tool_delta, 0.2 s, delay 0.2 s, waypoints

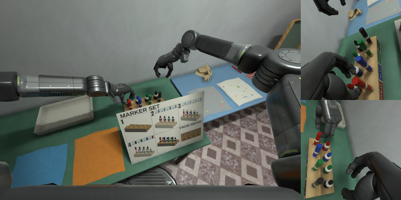R 71 426 508, 0 100 0, -97 0 26, 30, tips 15 24 125, 24 70 125, 6 69 125, -10 40 66, -22 39 59. L -126 517 401, 6 100 4, -66 7 -75, 30, tips 15 -24 125, 24 -70 125, 7 -69 126, -10 -40 66, -21 -39 59. Base. Head 0 52. Camera 678, 0 79 61, 100 0 0

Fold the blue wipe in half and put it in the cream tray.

R500500500500500500499t500500500i500501500m500501500r500500500l500500500 L486508458497499489501t500500500i500500500m500500500r500500500l500500500 B500499500
